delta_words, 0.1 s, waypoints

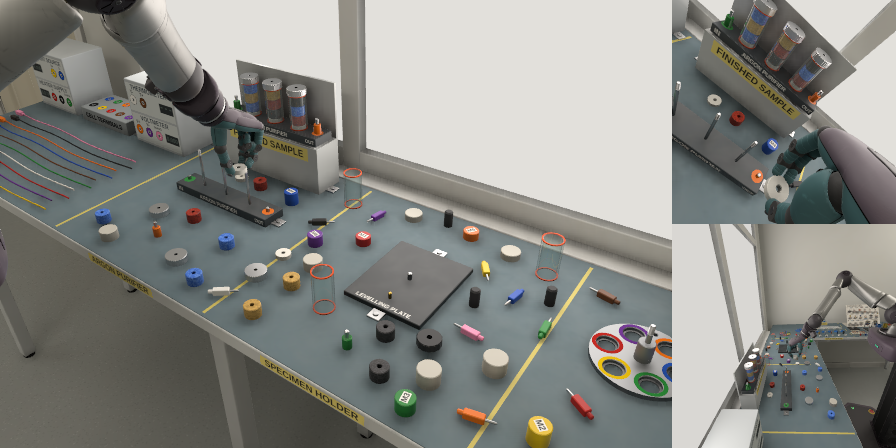R -202 514 999, 0 100 0, 58 0 82, 23, tips 15 26 125, 24 64 125, 6 64 125, -10 42 57, -22 42 51. Base. Camera 665, -2 55 84, 100 4 0

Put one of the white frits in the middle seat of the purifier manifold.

R left 36 up 14 away 89 ccw 2 close 15t500509498i499495499m500495498r500499501l501499501 B500500500
